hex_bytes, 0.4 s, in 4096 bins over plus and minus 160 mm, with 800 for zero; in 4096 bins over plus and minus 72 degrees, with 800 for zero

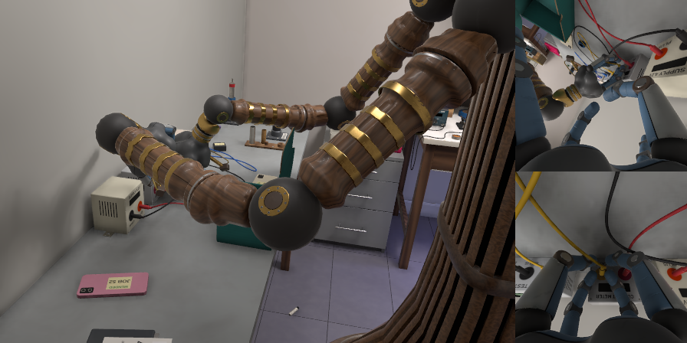R -230 617 1248, -50 86 10, -73 -36 -58, 27, tips 0 -24 179, 24 0 179, 1 22 178, -24 0 179. L -212 471 1084, 18 53 83, -34 82 -46, 17, tips 0 19 163, 146 0 157, 0 -18 163, -146 0 158. Base. Camera 1465, 2 42 91, 100 -5 0

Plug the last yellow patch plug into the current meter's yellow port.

8037FB807800800800E5080083C8017BD8007FF80C7AB7F58377F97FA800800800800800800E89800800800800800800800800800800800800800800800
